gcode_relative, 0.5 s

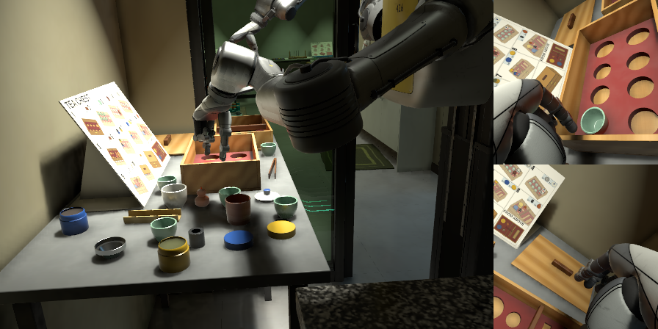R 486 -492 284, 0 0 -100, 100 0 0, 104, tips 9 -10 133, 25 112 135, 7 113 135, -11 113 131. L 566 43 115, 5 8 -100, -58 82 4, 40, tips 12 -12 134, 17 -89 135, 7 -47 80, -11 -43 71. Base. Camera 489 986 372, 0 -95 -30, -100 1 -5

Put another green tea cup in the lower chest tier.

T2 G91 G1 X-24.6 Y51.6 Z-13.5 A-7.6 B8.7 C-15.8 S40.3
